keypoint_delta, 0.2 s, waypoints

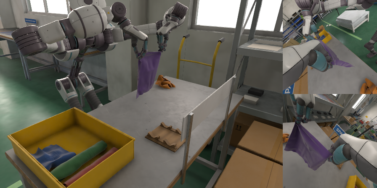R -11 285 1133, -1 100 0, 96 1 -26, 0, tips 18 54 153, 31 64 155, 4 64 156. L 138 283 1316, 0 100 0, 74 0 68, 0, tips 19 -50 153, 29 -65 156, 6 -57 152. Base. Camera 1465, 0 42 91, 100 -1 0

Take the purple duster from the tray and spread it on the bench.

R486505509499500502499500503t507528488i498482492m503487493 L488505513502500499499500503t506470487i499524490m501506497 B500500500
